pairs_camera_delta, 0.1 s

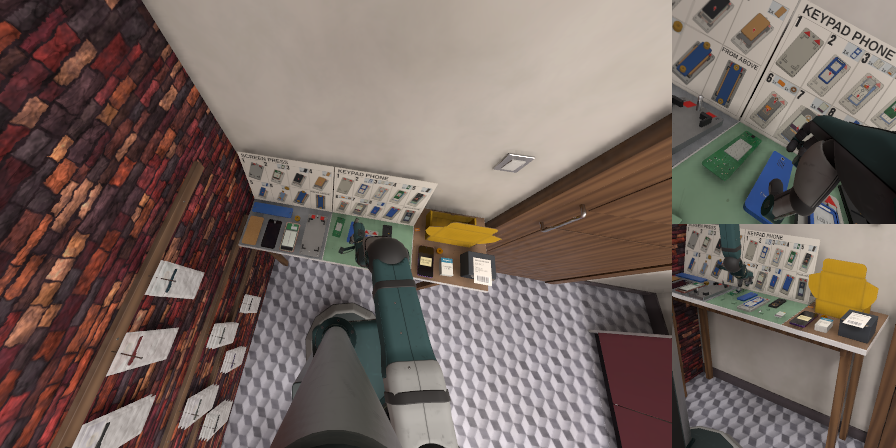R 79 38 1089, -22 10 97, 23 -96 15, 29, tips 16 16 107, 16 78 108, 6 43 74. Base. Head 85 69. Camera 1077, 0 -36 -93

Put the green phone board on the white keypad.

position x=+1 y=+0 z=+0 rotation rx=+0.0 ry=-0.1 rz=+0.0 grip=+1 thumb thumb_x=+0 thumb_y=+0 thumb_z=+0 index index_x=+0 index_y=+0 index_z=+0 middle middle_x=+0 middle_y=+0 middle_z=-1 | base forward=-39 left=+0 turn_left=+0.0 | head pan=-0.1 tilt=+0.0
